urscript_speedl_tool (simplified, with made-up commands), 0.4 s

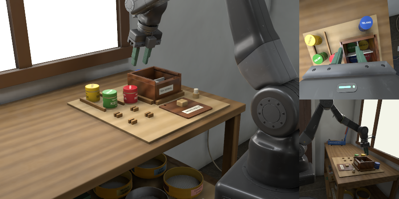R -39 338 1257, -22 95 24, 80 4 59, 38. Base. Camera 474, 0 36 93, 100 1 0

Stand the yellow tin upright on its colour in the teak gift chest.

speedl(in_tool([0.042, -0.225, 0.026, -0.08, -0.19, 0.81]), a=5)
rq_move(101)
set_base([0.000, 0.000, 0.000])
